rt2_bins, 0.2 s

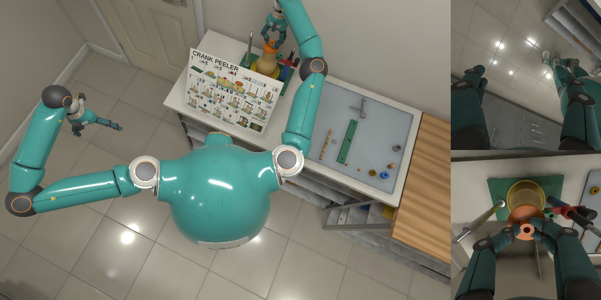R 603 -283 234, -4 2 -100, -50 -87 0, 12, tips 0 -16 145, 12 14 146, -12 14 147. L 232 430 277, 0 0 -100, 0 -100 0, 126, tips 0 75 145, 12 -74 147, -12 -74 147. Base. Camera -157 -10 1131, 30 -3 -95, -9 -100 0

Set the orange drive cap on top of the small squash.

0 128 128 126 128 128 128 255 128 128 128 128 128 128 128 128 128 128 128 128 128 128 128 0 128 128 128 128 128 128 128 128 128 128 128 128
